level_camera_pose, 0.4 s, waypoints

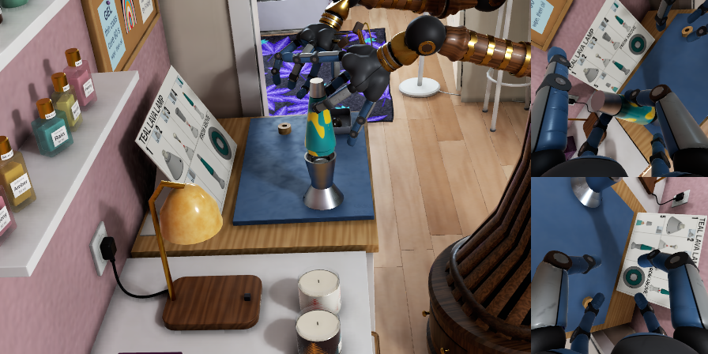R 4 790 1709, -53 72 -45, -83 -32 46, 94, tips 0 -57 178, 57 0 179, 0 57 179, -57 0 178. L 54 707 1453, -78 57 27, 33 0 95, 37, tips 0 26 178, 123 0 175, 0 -30 178, -123 0 175. Base. Camera 993, -5 53 85, 99 10 0
R501698677447572455417468546094t500500500i500500500m500500500r500500500 L513677613422557527533500595037t500500500i500500500m500500500r500500500 B500500500

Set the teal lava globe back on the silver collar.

R500697685442565451419459542094t500499500 L513677615422557527533500594022t499477487i506500495m502534480r494500495
